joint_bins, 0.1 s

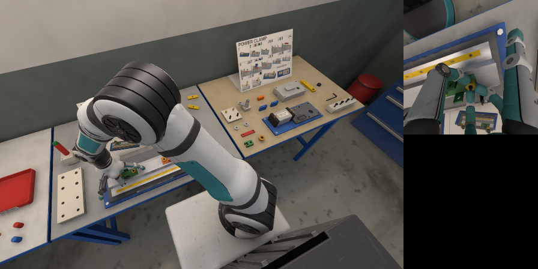R joints -47 34 108 -1 39 30, 410 370 77, 0 -2 -100, 95 30 0, 15, tips 0 -16 133, 99 -32 141, 9 12 133, -9 12 133, -95 -31 142. Torso joints 733. Base. Head -23 55. Camera 7 161 818, 52 -23 -82, -40 -92 0

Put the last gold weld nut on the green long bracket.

128 128 128 128 128 128 26 128 128 128 128 128 128 128 129 128 128 129 128 128 128 128 128 128 128 128 128 128
